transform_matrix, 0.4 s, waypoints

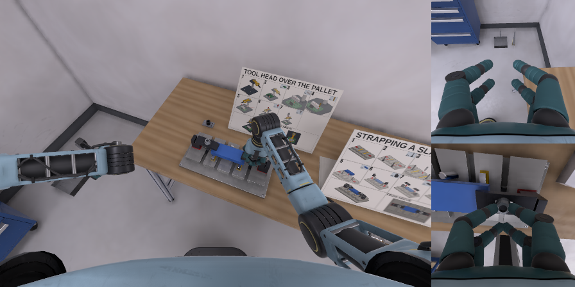R 480 -149 913, 0 1 -100, -29 -96 0, 13, tips 18 -14 130, 19 15 131, -19 4 130, -19 -5 130. L 415 390 1029, 32 69 -65, 91 -42 0, 30, tips 18 23 131, 19 -23 131, -19 -23 131, -19 23 131. Base. Head 0 57. Camera 124 1 1588, 54 0 -84, 0 -100 0
right matrix: 0.958 -0.288 -0.003 0.480 -0.288 -0.958 0.005 -0.149 -0.005 -0.004 -1.000 0.913; gripper: 0.013; thumb: 0.018 -0.014 0.130; index: 0.019 0.015 0.131; middle: -0.019 0.004 0.130; ring: -0.019 -0.005 0.130
left matrix: 0.271 0.908 0.321 0.415 0.587 -0.420 0.693 0.390 0.763 0.000 -0.646 1.029; gripper: 0.030; thumb: 0.018 0.023 0.131; index: 0.019 -0.023 0.131; middle: -0.019 -0.023 0.131; ring: -0.019 0.023 0.131
base: 0.000 0.000 0.000
head: -0.001 0.999

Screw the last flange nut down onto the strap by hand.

right matrix: 0.856 -0.518 0.000 0.482 -0.518 -0.856 0.005 -0.145 -0.002 -0.005 -1.000 0.915; gripper: 0.000; thumb: 0.019 0.010 0.117; index: 0.018 -0.022 0.107; middle: -0.019 -0.027 0.105; ring: -0.019 0.027 0.105
left matrix: 0.271 0.908 0.321 0.415 0.586 -0.420 0.693 0.390 0.764 0.000 -0.646 1.029
